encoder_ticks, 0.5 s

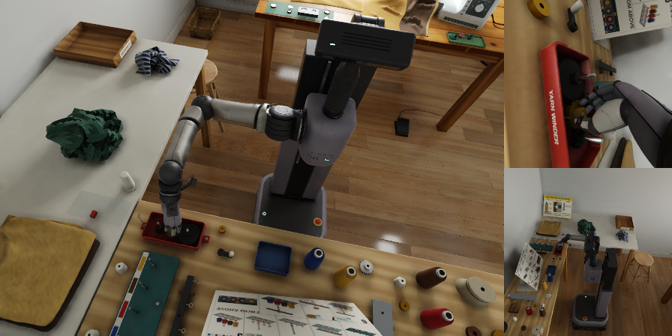R joints 109 105 73 104 -90 -51 -36, 430 -463 802, 16 -28 -95, 88 47 1, 16, tips 13 26 104, 21 58 106, 6 52 105, -8 34 51. Torso joints 610. Base. Camera 761 -202 1728, -55 -3 -83, -14 99 6
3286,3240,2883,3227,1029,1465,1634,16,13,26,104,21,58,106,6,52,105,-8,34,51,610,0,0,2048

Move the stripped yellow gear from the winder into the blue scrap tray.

3311,3232,2937,3224,1036,1385,1643,0,14,38,101,19,51,104,5,45,102,-8,35,48,610,0,0,2048
